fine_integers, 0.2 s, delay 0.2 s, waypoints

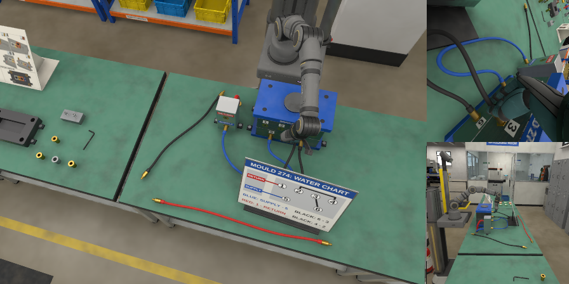R 519 119 131, -27 41 -87, 0 -90 -43, 6, tips 14 27 105, 19 44 106, 3 47 104. Base. Camera 1067 21 1268, -37 -17 -91, -27 96 -7
51896,11918,13074,-26791,-829,3737,610,1386,2698,10467,1886,4432,10619,285,4705,10422,0,0,0

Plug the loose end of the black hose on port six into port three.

52015,12134,12905,-26827,-816,3771,0,1738,6292,8579,1483,1759,9094,405,3757,9979,73,1,-4
